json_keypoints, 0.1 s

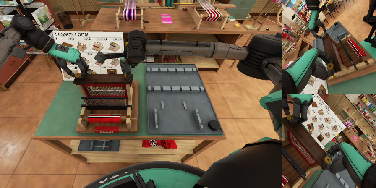R 481 -114 1046, 1 0 -100, 100 -4 1, 22, tips 15 28 125, 24 65 125, 6 64 125, -10 43 55, -22 42 51. L 556 88 1047, 0 0 -100, 22 97 0, 22, tips 15 -27 125, 24 -63 125, 6 -64 125, -10 -43 55, -22 -42 51. Base. Head -20 51. Camera 80 -26 1427, 58 -22 -79, -35 -94 1
{"right": {"points": [479.4, -113.8, 1166.2, 460.2, -113.2, 1045.9, 501.7, -115.0, 1046.4], "thumb": [14.8, 28.2, 124.6], "index": [24.4, 65.1, 124.7], "middle": [5.9, 64.4, 125.0], "ring": [-10.5, 42.8, 55.4], "little": [-22.2, 42.2, 50.5]}, "left": {"points": [556.1, 88.0, 1166.6, 560.8, 108.7, 1046.7, 551.3, 67.9, 1046.6], "thumb": [15.3, -26.6, 124.6], "index": [24.1, -62.9, 124.9], "middle": [5.9, -64.1, 124.9], "ring": [-10.1, -43.3, 55.5], "little": [-22.1, -41.8, 50.5]}, "base": [0.0, 0.0, 0.000], "head": [-0.354, 0.886]}

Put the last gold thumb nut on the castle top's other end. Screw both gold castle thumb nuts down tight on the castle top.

{"right": {"points": [479.3, -113.7, 1165.3, 459.8, -120.8, 1045.1, 501.4, -108.3, 1045.5], "thumb": [14.7, 28.3, 124.3], "index": [24.3, 67.7, 124.8], "middle": [5.9, 65.5, 125.2], "ring": [-10.7, 43.0, 55.2], "little": [-21.8, 42.2, 50.4]}, "left": {"points": [556.1, 87.8, 1165.7, 553.5, 109.6, 1045.7, 558.2, 66.6, 1045.6], "thumb": [15.7, -26.9, 124.3], "index": [24.1, -63.9, 124.9], "middle": [5.9, -66.2, 124.8], "ring": [-10.4, -42.7, 55.7], "little": [-21.7, -41.8, 50.5]}, "base": [0.0, -0.1, 0.000], "head": [-0.353, 0.885]}
